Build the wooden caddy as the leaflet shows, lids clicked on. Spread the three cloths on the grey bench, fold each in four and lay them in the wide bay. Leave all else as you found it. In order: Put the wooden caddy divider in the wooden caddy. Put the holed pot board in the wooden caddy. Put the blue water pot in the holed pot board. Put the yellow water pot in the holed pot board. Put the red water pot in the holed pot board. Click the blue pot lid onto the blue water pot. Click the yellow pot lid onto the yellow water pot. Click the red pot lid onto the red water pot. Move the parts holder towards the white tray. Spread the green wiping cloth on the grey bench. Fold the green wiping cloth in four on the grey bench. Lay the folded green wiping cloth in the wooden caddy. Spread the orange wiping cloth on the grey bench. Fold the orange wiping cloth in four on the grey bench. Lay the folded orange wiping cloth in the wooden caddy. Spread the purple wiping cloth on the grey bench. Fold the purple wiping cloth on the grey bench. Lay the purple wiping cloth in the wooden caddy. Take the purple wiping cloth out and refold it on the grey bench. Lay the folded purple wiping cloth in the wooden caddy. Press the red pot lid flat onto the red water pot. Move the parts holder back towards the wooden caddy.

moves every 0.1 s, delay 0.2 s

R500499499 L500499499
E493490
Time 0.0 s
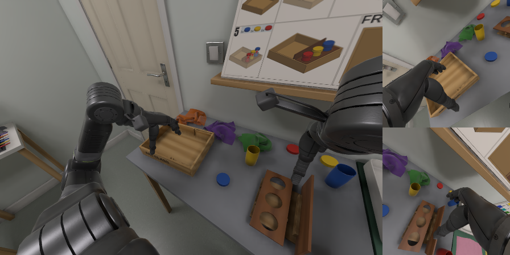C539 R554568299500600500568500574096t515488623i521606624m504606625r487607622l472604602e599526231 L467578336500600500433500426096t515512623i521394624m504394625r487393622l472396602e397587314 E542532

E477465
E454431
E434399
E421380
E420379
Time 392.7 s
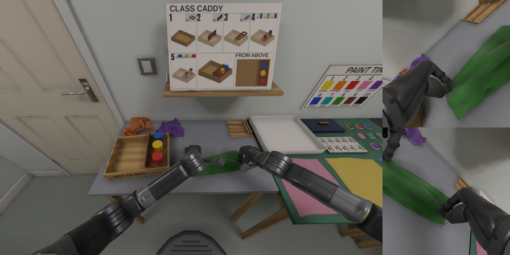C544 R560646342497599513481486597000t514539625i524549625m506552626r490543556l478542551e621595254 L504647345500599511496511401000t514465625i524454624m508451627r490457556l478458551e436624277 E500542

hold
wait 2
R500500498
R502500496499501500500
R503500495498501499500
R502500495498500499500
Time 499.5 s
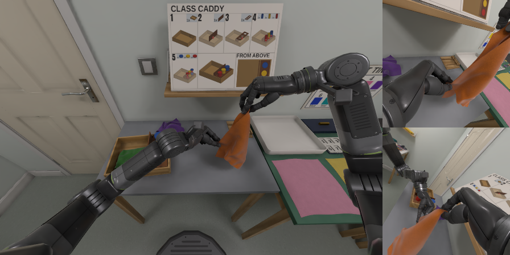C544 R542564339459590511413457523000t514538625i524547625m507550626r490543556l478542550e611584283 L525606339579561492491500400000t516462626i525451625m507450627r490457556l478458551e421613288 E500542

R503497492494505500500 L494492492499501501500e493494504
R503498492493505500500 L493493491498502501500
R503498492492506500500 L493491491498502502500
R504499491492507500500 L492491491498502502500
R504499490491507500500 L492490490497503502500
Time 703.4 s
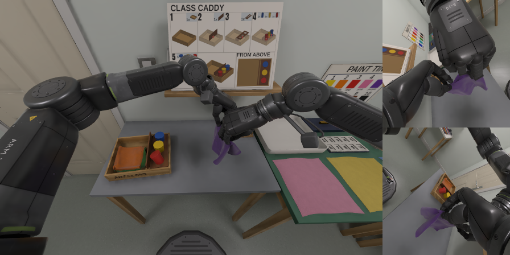C544 R528583323493596528401496488000t514537625i524551625m507552627r490543556l478542551e618557280 L525583343502600500401502486000t515462625i525448626m506446626r490457556l478458551e426542315 E500542

B500560499
B500564499
B500566499
B500564500
B500561500
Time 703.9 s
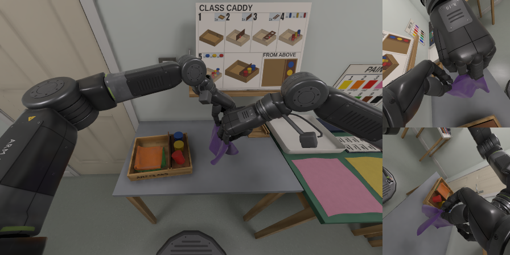C544 R528582323493596528401497488000t514537625i524551625m507552627r490543556l478542551e620557280 L525582343502600500401502486000t515462625i525448626m506446626r490457556l478458551e428543315 E500542

B500554500
B500543499
B500532500
B500519500
hold
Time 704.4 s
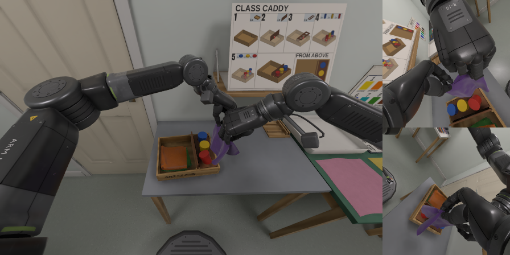C544 R529582323494596528401497488000t514537625i524551625m507552627r490543556l478542551e622557280 L527582343503600500401503486000t515462625i525448626m506446626r490457556l478458551e430543315 E500542

hold
hold
hold
L496499500500500500500
hold
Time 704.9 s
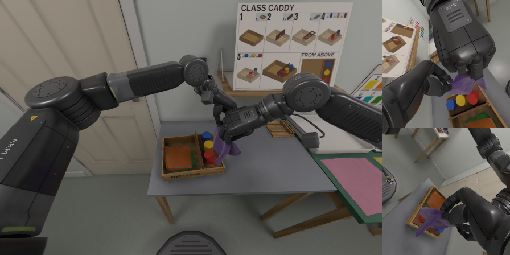C544 R529583323493596528401496488000t514537625i524551625m507552627r490543556l478542551e620557280 L526583343502600500401502486000t515462625i525448626m506446626r490457556l478458551e428542315 E500542

hold
hold
hold
hold
hold
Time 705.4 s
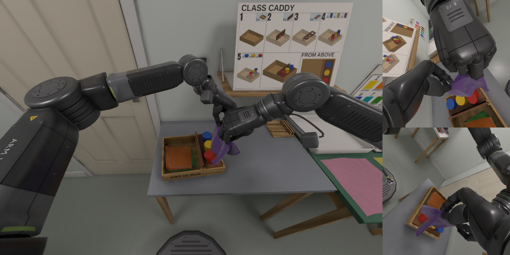C544 R529583323493596528401497488000t514537625i524551625m507552627r490543556l478542551e621557280 L526583343502600500401502486000t515462625i525448626m506446626r490457556l478458551e429543315 E500542

R498499499
hold
hold
hold
hold
